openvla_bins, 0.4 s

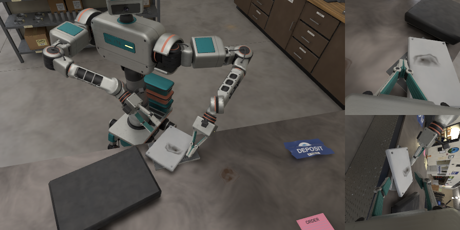R -94 53 1117, 70 71 6, 44 -37 -82, 80. L 83 184 1082, -47 88 11, -78 -47 42, 0. Camera 947, 3 -68 -73

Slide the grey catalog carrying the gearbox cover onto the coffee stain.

116 89 127 140 114 140 252 140 133 124 128 128 128 1
